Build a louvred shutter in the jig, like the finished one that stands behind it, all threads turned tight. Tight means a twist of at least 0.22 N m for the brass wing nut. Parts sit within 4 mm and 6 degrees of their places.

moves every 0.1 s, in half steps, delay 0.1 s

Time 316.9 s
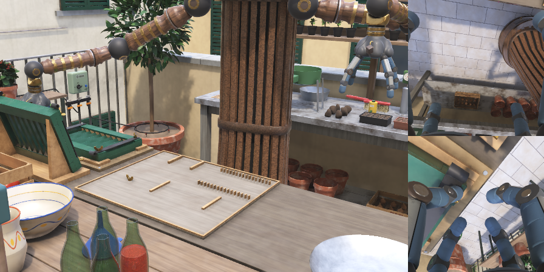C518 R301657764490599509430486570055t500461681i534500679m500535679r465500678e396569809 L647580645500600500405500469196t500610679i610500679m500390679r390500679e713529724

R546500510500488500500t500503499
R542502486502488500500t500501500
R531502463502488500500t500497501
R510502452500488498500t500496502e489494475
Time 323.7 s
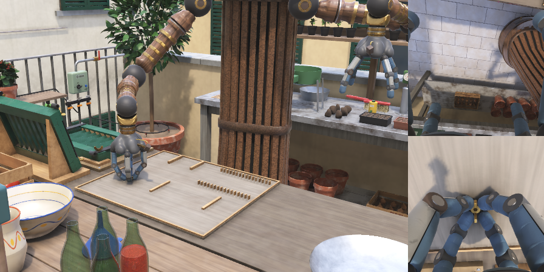C518 R428675659499600500400499490016t500483679i517500679m500519680r482500679e419595763 L648580645500600500405500469196t500610679i610500679m500390679r390500679e713529724

Rt500501499i497500499m500497499r502500499
Rt500504497i493499496m501493496r507500496
R499494504i493499495m501493495r507500495
R499474504
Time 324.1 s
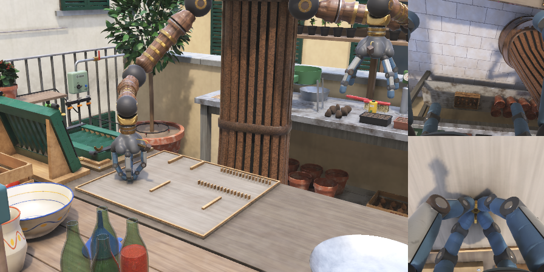C518 R428674659500600500401500490011t500485679i515500680m500516680r484500680e420595763 L648580645500600500405500469196t500610679i610500679m500390679r390500679e713529724

R490450517500496500500m500494497
R474432544500488500500r506500497
R456434573500480498500e460480564
R441450597500472498500e457476587
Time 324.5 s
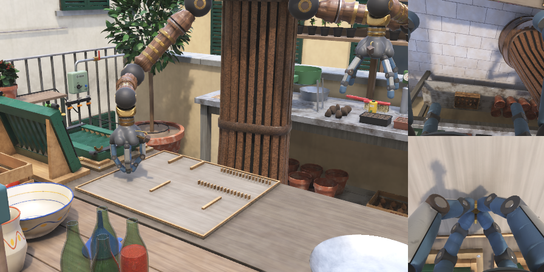C518 R426665663499600500401499486011t500485679i514500679m500515679r484500679e416594768 L648580644500600500405500469196t500610679i610500679m500390679r390500679e713529724

R432464610502468500500e463474600
R431468613502468500500e468470601
R433468612502468498500e470466601
R431468613502468500500e474462601
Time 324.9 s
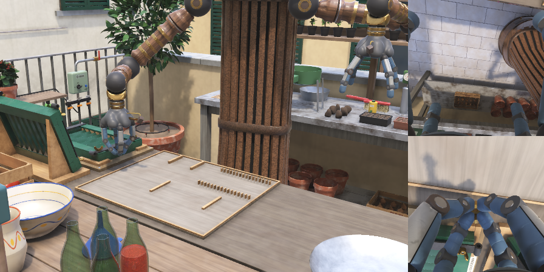C518 R412655685500600499407499464011t500485679i514500679m500515679r484500679e408588791 L648580645500600500405500469196t500610679i610500679m500390679r390500679e713529724

R431470613504468499500e479456600
R431472615504466499500e485452599
R431476615502466500500e492450600
R431478615502468500500e498448599
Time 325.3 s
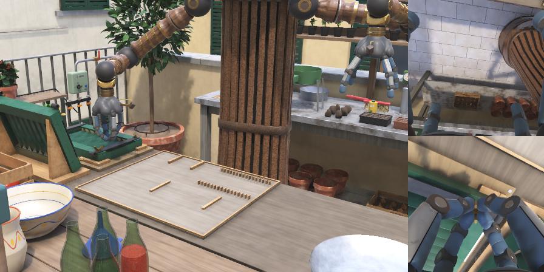C518 R397649710500600499419499442011t500485679i514500679m500515679r484500679e404579814 L648580645500600500405500469196t500610679i610500679m500390679r390500679e713529724

R431482615502468498500e503446594
R431486615502466498500e509448592
R441490601502470500500e510454575
R456492575502478500500e501454552
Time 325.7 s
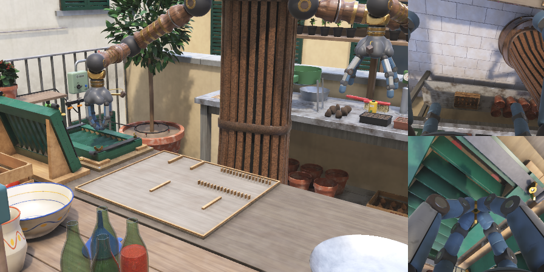C518 R382645735500600499437500423011t500485679i514500679m500515679r484500679e406568837 L648580645500600500405500469196t500610679i610500679m500390679r390500679e713529723

R466496557500484500500e483426539
R471498551500486500500e468396531
R467496555500484500500e467382525
R461496568500480500500e472378520
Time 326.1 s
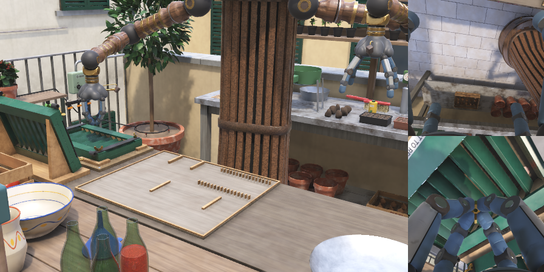C518 R374644749500600500449500414011t500485679i514500679m500515679r484500679e403552847 L647580645500600500405500469196t500610679i610500679m500390679r390500679e713529723

R456498579500478500500e480380519
R451500585500476500500e488390514
R443500599500472500500e493394509
R436502610500468500500e497402506
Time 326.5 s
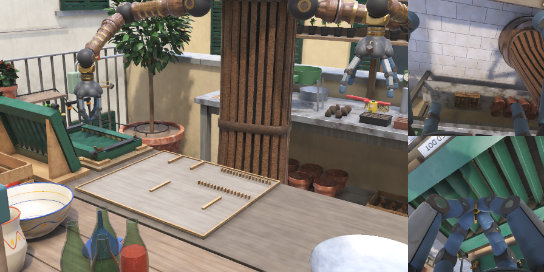C518 R364645766500600500464500407011t500485679i514500679m500515679r484500679e399526851 L647580645500600500405500469196t500610679i610500679m500390679r390500679e713529723

R433504614500468500500i494500497m499494497e500420502
R436506610500468500500e502446502
R441514599500470500500e502476502
R454524579500476500500e500498500
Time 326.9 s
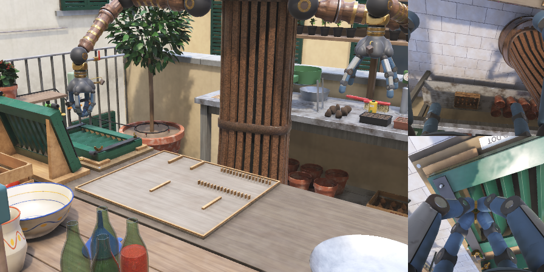C518 R349646790500600500488500401011t500485679i514500679m500515679r484500679e399508852 L647580645500600500405500469196t500610679i610500679m500390679r390500679e713529723

R474530548500486500500e498516498
R491526519
R501516504502498502500
hold
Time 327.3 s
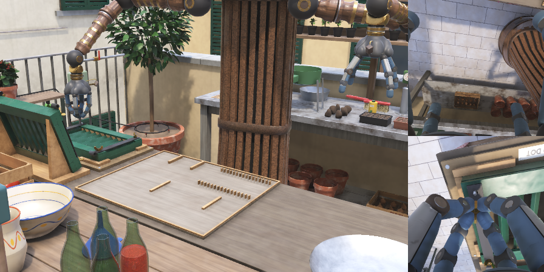C518 R342651802501600499499499400011t500485679i514500679m499515679r484500679e399511853 L647580645500600500405500469196t500610679i610500679m500390679r390500679e713528723

hold
hold
hold
R507508507
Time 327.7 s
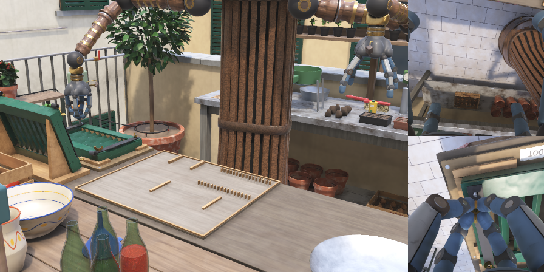C518 R342652801500600500500500400011t500485679i514500679m499515679r484500679e399511852 L647580645500600500405500469196t500610679i610500679m500390679r390500679e713528723

R510518513
R510520511
R507516507
R505514503
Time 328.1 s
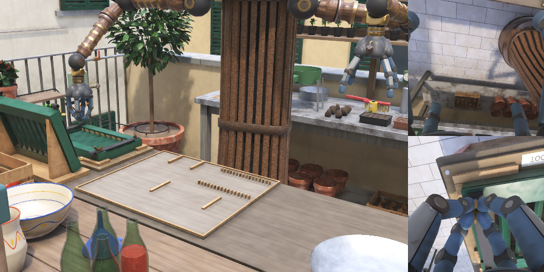C518 R343656803500600500500500400011t500485679i514500679m499515679r484500679e399513853 L647580645500600500405500469196t500610679i610500679m500390679r390500679e713529723

R502510502e497506496
R502504500i494499497e497502496
Re497498496
R502498502
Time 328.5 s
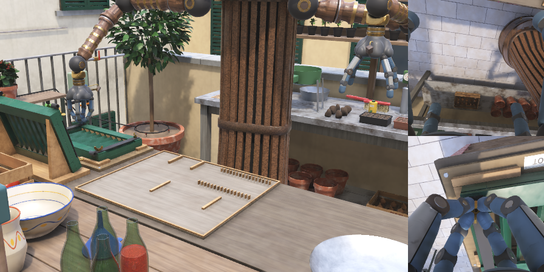C518 R344658803500600500500500400011t500485679i514500679m499515679r484500679e399515853 L647580645500600500405500469196t500610679i610500679m500390679r390500679e713529723

hold
hold
R502500502
R502504502498506500500e497496496
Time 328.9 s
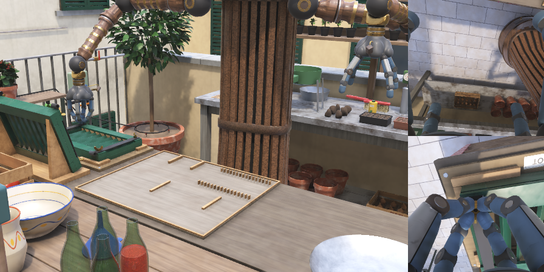C518 R344658803500600500500500400011t500485679i514500679m499515679r484500679e399514852 L647580645500600500405500469196t500610679i610500679m500390679r390500679e713529723

R502504502498540500500e492490489
R502500502500576500500
R502500502500592500500e495490491
R502500502500594500500
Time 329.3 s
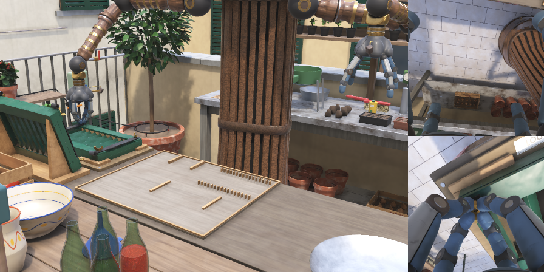C518 R344659803500600500461500408011t500485679i514499679m500515679r484500679e398513851 L647580645500600500405500469196t500610679i610500679m500390679r390500679e713528723

R502500502500594498500e492490487
R502500502500596498500
R502500502500586500500
R504500501500550500500
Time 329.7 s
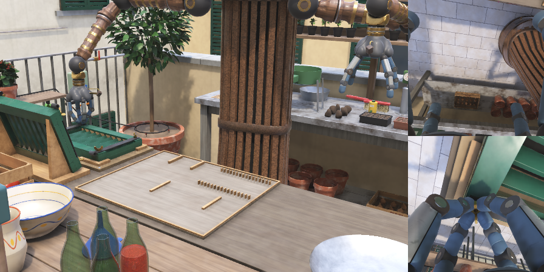C518 R344659803500600500410500456011t500485679i514499679m500515679r484500679e396511848 L647580645500600500405500469196t500610679i610500679m500390679r390500679e713528723

hold
R502500502500502500500
hold
hold
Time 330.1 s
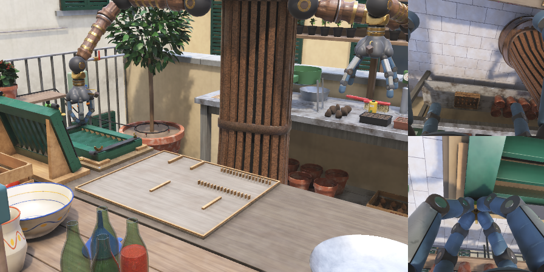C518 R344659803500600500405500470011t500485679i514499679m500516679r484501679e396510848 L647580645500600500405500469196t500610679i610500679m500390679r390500679e713529723

R502498502t500503498i496500498m500495497r504499498
R502498500498498502500t500501499i499500499m500499499r501500499
R500498500t500499500i501500500m500501500r499500500
R500496500499500504500t500499500i501500500m500502500r499500500
R498494500499500506500t500498500i502500500m500502500r498500500e500486498
R496494501497500506500t500498500i503500500m500503500r497500500e500486498
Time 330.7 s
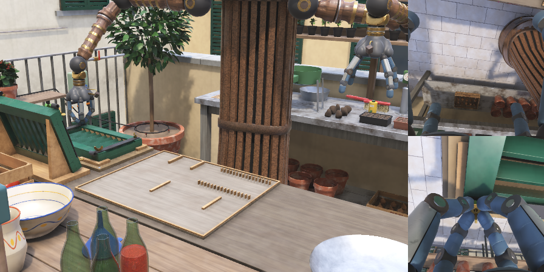C518 R343659803498600499405498469013t500483679i516499679m500517679r483500679e396510849 L647580645500600500405500469196t500610679i610500679m500390679r390500679e713529723

R494494499497500508500t500494500i507500500m500506500r494500500e502486502
R496492499497500508500t500488499i512500500m500511500r488500500
R496492499497500506500t500482499i516501500m500515500r483500500
R496494501497500506500t500484498m500513500r485500500
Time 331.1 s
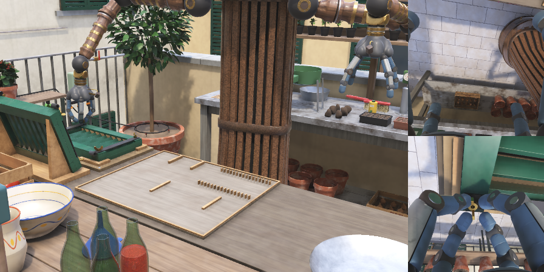C518 R342658803493600497405492469027t500476679i522499679m500522679r477500679e397507849 L647580645500600500405500469196t500610679i610500679m500390679r390500679e713529723

R498494500497500508500t500494500r492500500
R497494496497498506500t500501500r498500500
R495496480499488504500
R493498463500478502500t500502500
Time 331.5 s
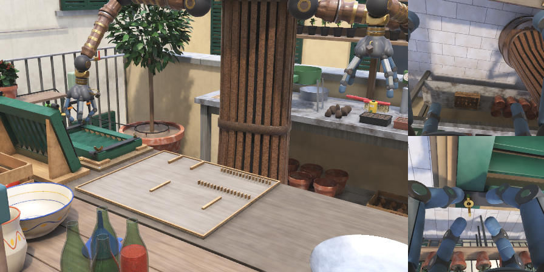C518 R341657802488599496406487469052t500462678i534500679m500534679r464500679e397506849 L647580645500600500405500469196t500610679i610500679m500390679r390500679e713529723

R480498460500474500500t500502500
R468498472500474500500e490520485
R465500495500472500500t500504499e497520496
R468500517498472502500e506522511
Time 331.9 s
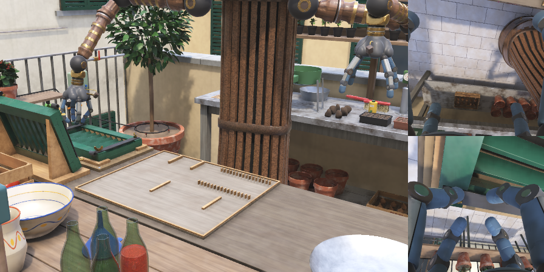C518 R337657795488599493413487452053t500462680i534500679m500535679r465500679e395509846 L647580645500600500405500469196t500610679i610500679m500390679r390500679e713529723

R485498534498472502500t500505499
R502498542500472502500
R527502537500472500500
R543500522500472500500t500497501e513482518
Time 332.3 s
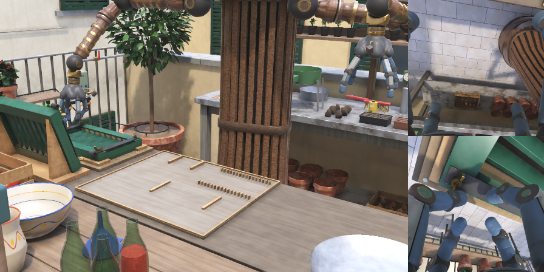C518 R333657799490599491425486435045t500470677i534500679m500535679r465500679e398512851 L647580645500600500405500469196t500610679i610500679m500390679r390500679e713529723

R551500501500472500500t500494502e505474505
R547500477500472500500t500493502
R535502461500472500500t500493502
R514498452500472500500t500496501
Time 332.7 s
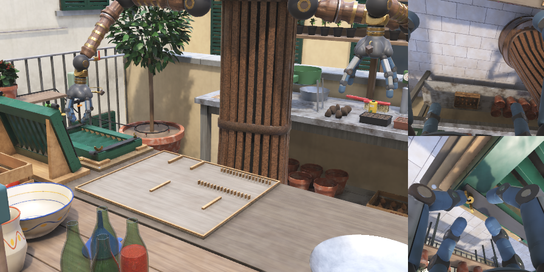C518 R342657800492599489441486421049t500466679i534500679m500535679r465500679e399509853 L647580645500600500405500469196t500610679i610500679m500390679r390500679e713529723

R492500459500474498500
R474500471500474498500t500502500
R469500492500472500500t500504499
R468500515498472502500t500505499e503520504
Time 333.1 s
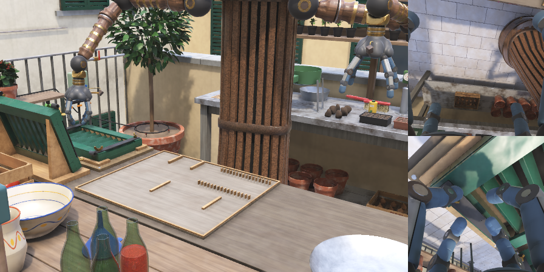C518 R341657791495599487459486410055t500460680i534500679m500535679r465500679e397512850 L648580645500600500405500469196t500610679i610500679m500390679r390500679e713529723

R479498535498472502500t500504498
R496498545500472502500t500502499e513504520
R522502543500472500500e508484515
R539500533500472500500t500496502e505468507 Le500498498
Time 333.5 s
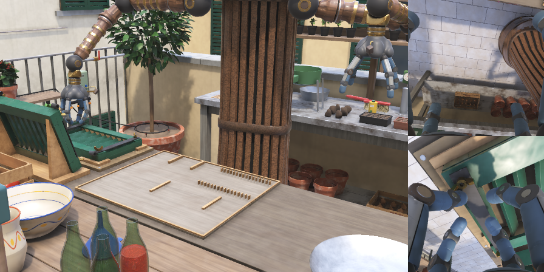C518 R338657796497599486479486403046t500469677i534500679m500535679r465500679e399515852 L648580645500600500405500469196t500610679i610500679m500390679r390500679e713529723

R550500511500472500500t500495502e503474504
R553500491500472500500t500495502e500484500
R543500472500474498500t500497501e495490491
R523500461500474498500
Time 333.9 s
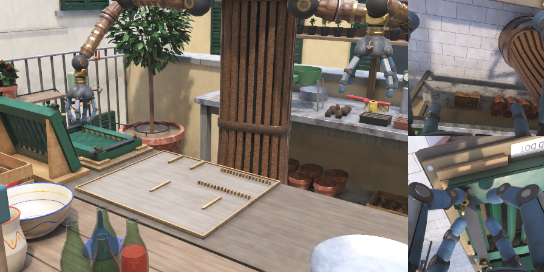C518 R346657798499599486500486401051t500464679i534500679m500535679r465500679e399509853 L647580645501600500405501469196t500610679i610500679m500390679r390500679e713528723

R498498460500472500500
R480498470500472500500t500504499
R468498490500472500500t500505499
R461498511498472500500t500504499
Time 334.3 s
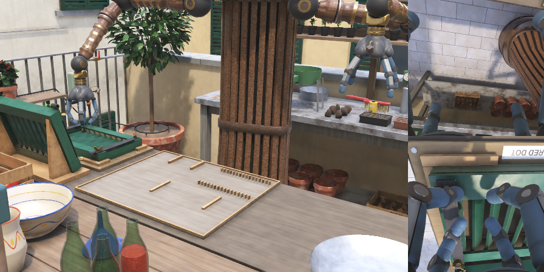C518 R348657791503599487520486403053t500462680i534500679m500535679r465500679e397512850 L648580645500600500405500469196t500610679i610500679m500390679r390500679e713529723

R472500532498472500500
R492502547500472500500e513508518
R515500550500472502500t500496501e510488517
R534500544500472502500t500495502e508472511 Le500498500
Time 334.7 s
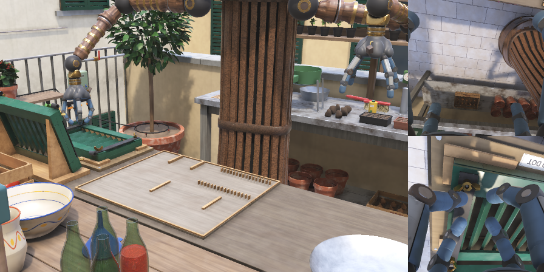C518 R343657795506599487541486410045t500470677i534500679m500535679r465500679e398516851 L647580645500600500405500469196t500610679i610500679m500390679r390500679e713529723

R548500524500474500500t500494502e503470504
R553500503500474500500e500478500
R542498480500472500500e497486494
R526498466500472498500e487500482
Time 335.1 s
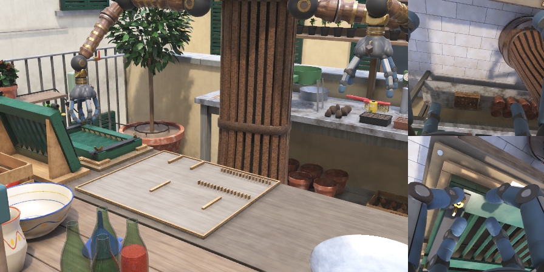C518 R351657801508599489559486420053t500462680i534500679m500535679r465500679e399510853 L647580645500600500405500469196t500610679i610500679m500390679r390500679e713528723

R503498463500474498500t500504499
R480498470500474500500t500505498
R468502488500472500500t500505498
R461498507498472500500t500503499
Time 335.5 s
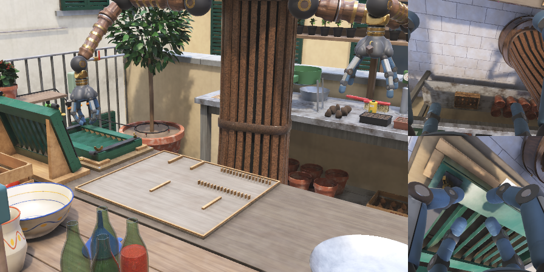C518 R353657794511599491574486434051t500464679i534500679m500535679r465500679e397512849 L647580645500600500405500469196t500610679i610500679m500390679r390500679e713528723

R468500533500472500500
R482500547500472500500t500497501e510510515
R505500554500472500500t500495502e513498520
R525500551500474500500t500494502e515488524
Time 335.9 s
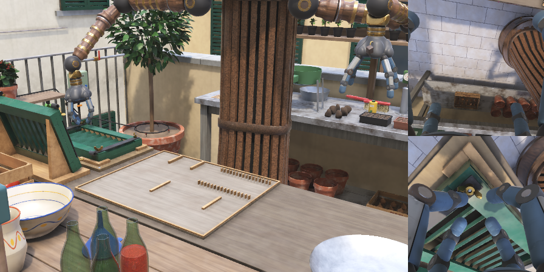C518 R347657798512599493586486452045t500470677i534500679m500535679r465500679e397516850 L648580645500600500405500469196t500610679i610500679m500390679r390500679e713528723

R539500535500474500500t500493502e510480517
R547500520500476500500t500495502e505478507
R533500506500486500500e500484500
Rt500503500e497494496
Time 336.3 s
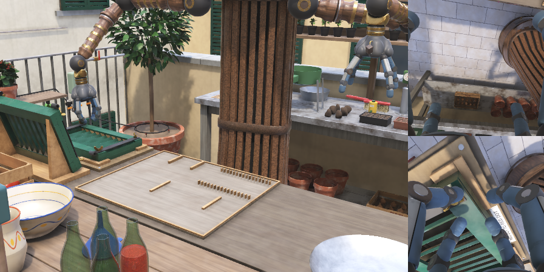C518 R353658805513599495595486470055t500460680i534500679m500535679r465500679e399512853 L647580645500600500405500469196t500610679i610500679m500390679r390500679e713528723

Rt500505499
Rt500506498
Rt500506498
Rt500506498
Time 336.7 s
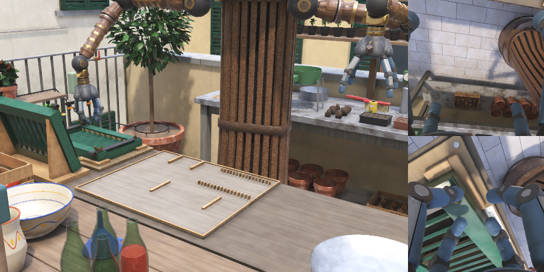C518 R355658805513599496595486472054t500461680i534500679m500535679r465500679e399511853 L647580645500600500405500469196t500610679i610500679m500390679r390500679e713528723

Rt500506498
Rt500506498
Rt500506497
hold
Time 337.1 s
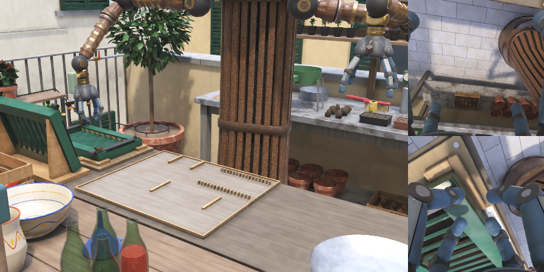C518 R355658805514599496595486472051t500464680i534500679m500535679r465500679e399511853 L647580645500600500405500469196t500610679i610500679m500390679r390500679e713528723

hold
hold
hold
R490484497501492506500t500499500i494500500m500494500r505500500
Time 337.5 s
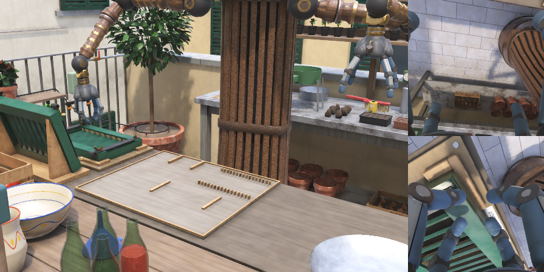C518 R355658805514599496595486472049t500466678i534500679m500535679r465500679e399511853 L647580645500600500405500469196t500610679i610500679m500390679r390500679e713528723

R475472495501484510500t500499501i488500500m500489500r511500500
R465472493502482512500t500498501i487500500m500488500r511500500
R461480495504480514500i492500499m500488500r512500500
R465488495502482514500i493500499m500494500r505500500
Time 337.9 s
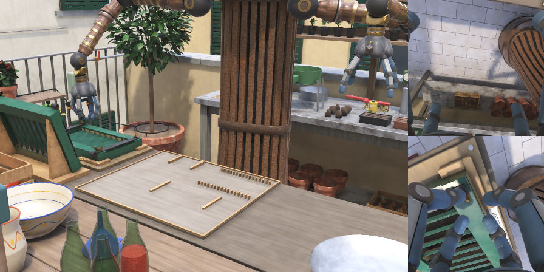C518 R350654804508600498598492481042t500465679i526500680m500527679r473500679e398508852 L647580645500600500405500469196t500610679i610500679m500390679r390500679e713528723

R473496496502486512500m500495500r505500500
R486504500501492506500t500504499i494500498m500495497r504500498
R496506503t500513495i484500491m500484490r516500491
R502504502t500505500i500500501m500499500r502500500
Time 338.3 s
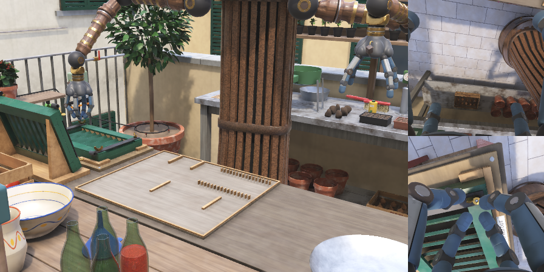C518 R343653803501600500600499491035t500465679i520500679m500520679r479500679e397507850 L647580645500600500405500469196t500610679i610500679m500390679r390500679e713528723

R502502502t500506501i504500502r498500502
R502502502t500506503m500507504
R502502502t500504500i499500500m500499500r501500500
R502508502t500510495i483500491m500484491r517500491
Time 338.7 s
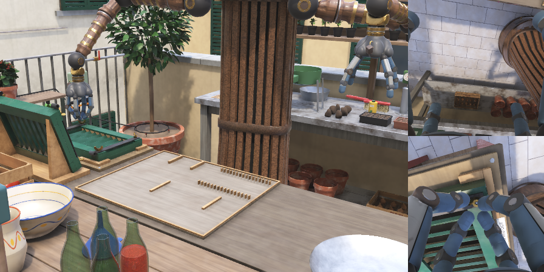C518 R343654803501600500600499492023t500475679i518500678m500517678r482500678e397508850 L647580645500600500405500469196t500610679i610500679m500390679r390500679e713528723

R500516502t500502500i501500500m500501500r499500500e495510493
R500520502t500503499i497500498m500498498r502500498
R502518502t500508497i490501494m500490494r510501494
R505518503t500515491i479501486m500482489r521501486
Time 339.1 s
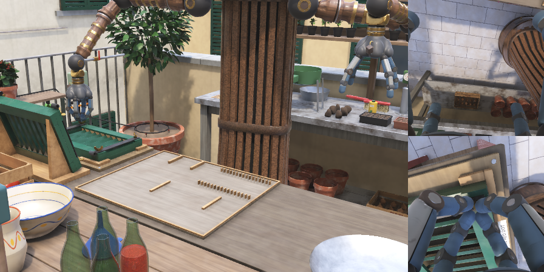C518 R343657803501600500600499492010t500481677i514499676m500511674r486499676e396510849 L647580645500600500405500469196t500610679i610500679m500390679r390500679e713528723

R503516504500504502500t500509495i486501492m500490495r514501492
R505514503500524500500t500503499i494502497m500497500r507502497
R505512503500546500500t500500501i497502499m500500501r504501499e495498491
R505512505500570500500i496502498m500499500r505501498e492496487
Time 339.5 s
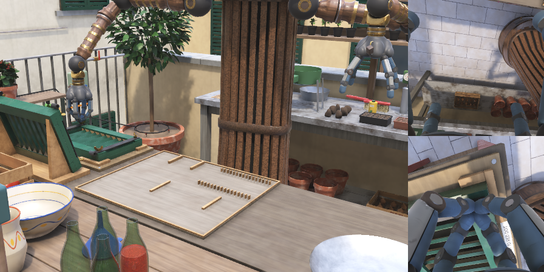C518 R343658803500600500599500484003t500485675i511498675m500508673r489499675e396511848 L648580645500600500405500469196t500610679i610500679m500390679r390500679e713528723

R503508504500588498500t500502498i494502497m501496498r509500495e492496487
R503508504500596498500t500504498m501494497r511499494e492498487
R503508504500596500500t500502499i495502498m501496499r508499496e492492485
R505506503500596500500t500501500i498502500m499498500e492488483
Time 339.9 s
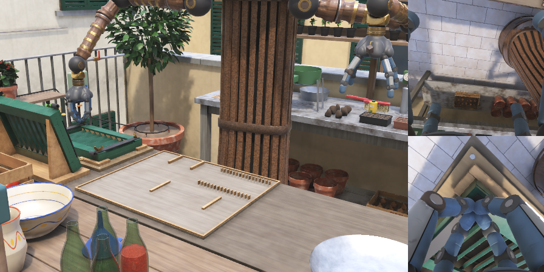C518 R343659803500600500571500430004t500485675i509498674m501508674r488500676e395509846 L648580645500600500405500469196t500610679i610500679m500390679r390500679e713528723

R505506503500596498500m499499500r506499497
R505506503500596498500t500500501i500503500m499500500r505499498e491490481
R505508503500594498500t500499501i502503502m499503502r503498499
R504508501500592498500t500498501i504503502m498504502r500499500e497498492
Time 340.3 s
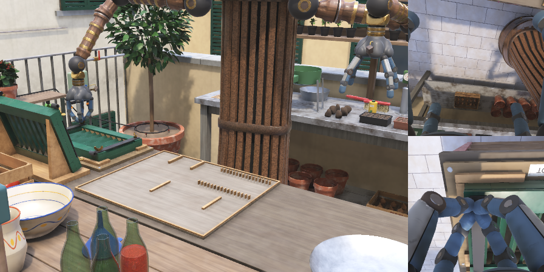C518 R343659804500600500506500400004t500484676i509497674m502508674r487501676e393506842 L647580645500600500405500469196t500610679i610500679m500390679r390500679e713528723

R506508501500592500500t500498502i511504505m498510505r493498503e497504496
R504508499500592500500i513505505m498510504r493497503e500504500
R504508499500562500500i514506506m497511505r493495503
Ri516507507m497512505r493494503
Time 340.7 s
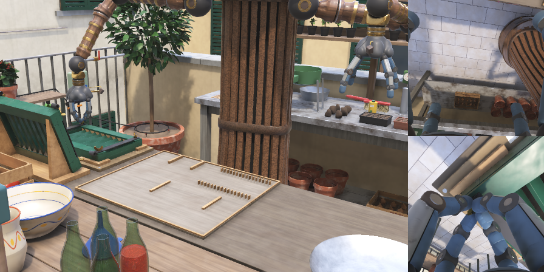C518 R343659804500600500441500419010t500480679i510493675m502510675r484506677e392505841 L648580645500600500405500469196t500610679i610500679m500390679r390500679e713528723

Ri517508508m496513506r493493503
R500500500500500500500i518508509m500503501r496492502
Ri520509509m501498499r500494500
R501502496i520510509m501497499r503499499
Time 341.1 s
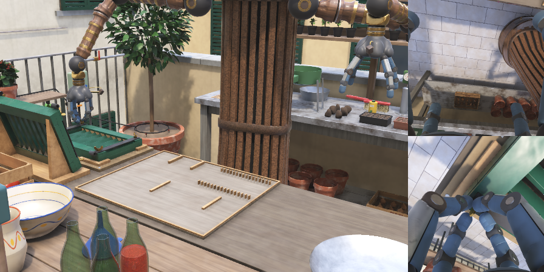C518 R343659805500600501434500425021t500481679i512494675m499522680r477501680e392504841 L648580645500600500405500469196t500610679i610500679m500390679r390500679e713528723

Ri520511508r504502498
Ri520512509
R500498500500500500500i521513508
Ri521514509
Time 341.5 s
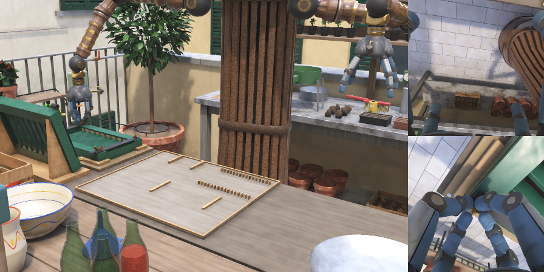C518 R343658805500600501434501425018t500481679i515496677m500519679r480499679e393504841 L647580645500600500405500469196t500610679i610500679m500390679r390500679e713528723

Ri520513507
R503504492
Ri518513506
R503506490498492500500t500496500i523512506m500504500r497500500
R504508485498470500500
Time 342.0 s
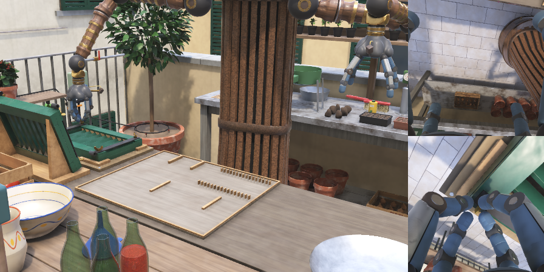C518 R342658807500600502434501425018t500481679i519499679m500519679r480500679e393504842 L647580645500600500405500469196t500610679i610500679m500390679r390500679e713528723

R504508483498456500500i524512506m500503500
R506506485498456500500i524512506e500508502
R503500492500466500500i516509503
R500492500500482500500i492494498
